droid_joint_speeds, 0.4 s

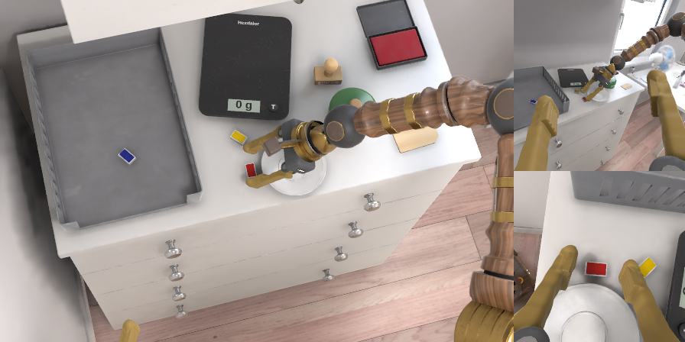R joints 132 59 12 106 -23 -9 118, 508 -349 39, 53 42 -74, 62 -78 0, 49. L joints 151 24 17 123 -95 55 -126, 422 27 322, 17 -98 -7, -89 -19 41, 100. Torso joints 485. Camera 278 142 1479, 14 -31 -94, -83 -55 6

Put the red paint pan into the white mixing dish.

[-0.22, -0.05, 0.14, -0.06, 0.03, 0.07, -0.03, 0.51, 0.00, 0.00, 0.00, 0.00, 0.00, 0.00, 0.00, 0.00, 0.000]
